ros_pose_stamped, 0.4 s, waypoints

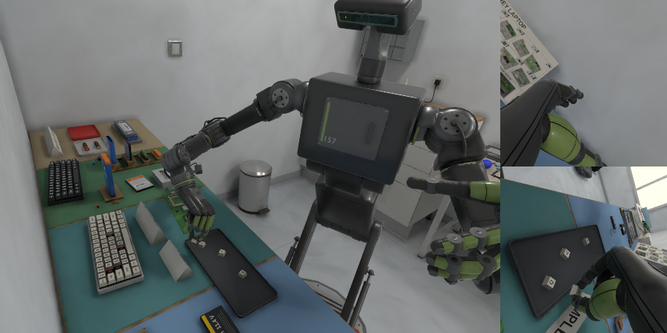R 398 -280 59, 38 7 -92, -12 99 2, 2, tips 14 34 125, 16 59 126, 6 44 69, -10 41 61, -21 40 55. L 524 200 433, 33 -93 -17, -92 -35 14, 96, tips 15 12 123, 21 -106 124, 4 -106 125, -13 -107 122, -28 -104 102. Base. Camera 895 165 633, -77 -45 -46, -54 84 8
right_pose: {position: {x: 0.3979, y: -0.2795, z: 0.0588}, orientation: {x: -0.059, y: 0.979, z: 0.023, w: 0.196}}
right_gripper: {position: 0.0025}
right_thumb: {thumb_x: 0.0144, thumb_y: 0.0342, thumb_z: 0.1248}
right_index: {index_x: 0.0160, index_y: 0.0591, index_z: 0.1257}
right_middle: {middle_x: 0.0064, middle_y: 0.0441, middle_z: 0.0688}
right_ring: {ring_x: -0.0096, ring_y: 0.0408, ring_z: 0.0606}
right_little: {little_x: -0.0213, little_y: 0.0399, little_z: 0.0551}
left_pose: {position: {x: 0.5236, y: 0.1997, z: 0.4335}, orientation: {x: 0.656, y: -0.395, z: 0.497, w: 0.408}}
left_gripper: {position: 0.0960}
left_thumb: {thumb_x: 0.0150, thumb_y: 0.0120, thumb_z: 0.1231}
left_index: {index_x: 0.0211, index_y: -0.1056, index_z: 0.1242}
left_middle: {middle_x: 0.0040, middle_y: -0.1062, middle_z: 0.1253}
left_ring: {ring_x: -0.0126, ring_y: -0.1069, ring_z: 0.1215}
left_little: {little_x: -0.0281, little_y: -0.1044, little_z: 0.1022}
base: {forward: 0.0000, left: 0.0000, turn_left: 0.000}

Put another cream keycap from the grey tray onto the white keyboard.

right_pose: {position: {x: 0.4558, y: -0.3101, z: 0.0672}, orientation: {x: 0.278, y: 0.940, z: -0.047, w: 0.193}}
right_gripper: {position: 0.0000}
right_thumb: {thumb_x: 0.0154, thumb_y: 0.0422, thumb_z: 0.1222}
right_index: {index_x: 0.0170, index_y: 0.0516, index_z: 0.1232}
right_middle: {middle_x: 0.0064, middle_y: 0.0442, middle_z: 0.0664}
right_ring: {ring_x: -0.0105, ring_y: 0.0418, ring_z: 0.0590}
right_little: {little_x: -0.0213, little_y: 0.0404, little_z: 0.0540}
left_pose: {position: {x: 0.5239, y: 0.2000, z: 0.4332}, orientation: {x: 0.657, y: -0.395, z: 0.496, w: 0.408}}
base: {forward: 0.0002, left: 0.0000, turn_left: 0.000}
